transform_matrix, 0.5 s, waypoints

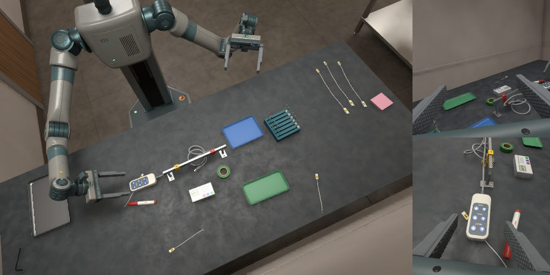R 753 -150 92, -3 73 -68, 100 5 0, 86. L 482 500 298, 90 -44 -7, -44 -90 5, 128. Base. Camera 1170 225 1194, -42 3 -90, 28 95 -10
right matrix: -0.033 0.999 -0.033 0.753 0.680 0.047 0.732 -0.150 0.732 0.001 -0.681 0.092; gripper: 0.086
left matrix: 0.085 -0.436 0.896 0.482 0.014 -0.898 -0.439 0.500 0.996 0.050 -0.071 0.298; gripper: 0.128
base: 0.000 0.000 0.000

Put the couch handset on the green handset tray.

right matrix: -0.032 0.999 -0.035 0.748 0.680 0.048 0.732 -0.122 0.732 0.000 -0.681 0.024
left matrix: 0.085 -0.437 0.896 0.482 0.013 -0.898 -0.439 0.500 0.996 0.049 -0.070 0.298
